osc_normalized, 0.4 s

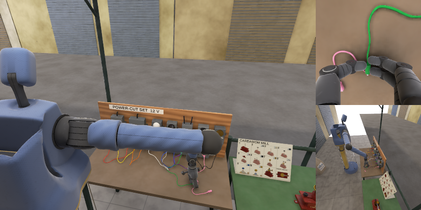R 455 -792 5, 3 -13 -99, 97 26 -1, 4, tips 0 -16 158, 15 8 160, -15 14 160. Base. Camera -585 -667 1197, 88 12 -46, 13 -99 -1

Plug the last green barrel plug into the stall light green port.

[-0.030, 0.088, 0.200, -0.004, 0.003, 0.063, 1.00, 0.000, 0.000, 0.000, 0.000, 0.000, 0.000, 0.000, 0.000, 0.000, 0.000, 0.000, 0.000]
